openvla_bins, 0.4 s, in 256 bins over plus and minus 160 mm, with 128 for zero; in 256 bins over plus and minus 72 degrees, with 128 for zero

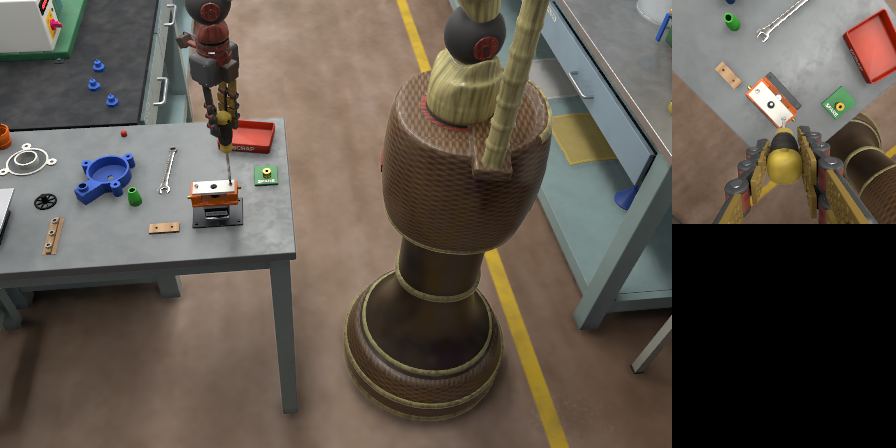R -242 -215 1338, -5 67 75, 56 -60 57, 31. Base. Camera 1974, 2 -67 -74

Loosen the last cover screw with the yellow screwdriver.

128 128 128 129 118 116 1 128 128 128
